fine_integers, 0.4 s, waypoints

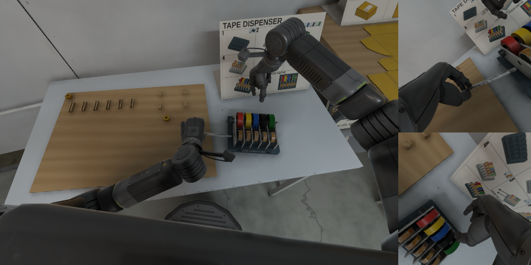R 537 -145 136, -39 -20 -90, 85 29 -44, 29, tips 15 17 124, 15 78 126, 6 44 74, -10 40 66, -21 39 59. L 398 51 63, 39 0 -92, -92 -12 -38, 4, tips 14 -36 125, 25 -54 126, 6 -56 125, -10 -43 56, -22 -42 51. Base. Head 7 58. Camera 78 8 621, 50 7 -87, 12 -99 -1
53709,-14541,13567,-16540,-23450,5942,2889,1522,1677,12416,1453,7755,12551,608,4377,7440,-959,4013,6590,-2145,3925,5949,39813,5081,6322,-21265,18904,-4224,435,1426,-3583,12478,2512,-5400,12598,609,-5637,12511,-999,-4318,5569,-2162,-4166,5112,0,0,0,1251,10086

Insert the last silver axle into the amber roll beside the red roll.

53704,-14533,13578,-16538,-23448,5939,2904,1535,1682,12418,1447,7731,12548,605,4389,7462,-962,4027,6591,-2150,3924,5957,39810,4668,6334,-21942,18321,-4598,0,1821,-5588,11772,2211,-4412,12208,608,-4861,12166,-1033,-4266,5581,-2119,-4164,5113,2,-4,-1,1223,10084
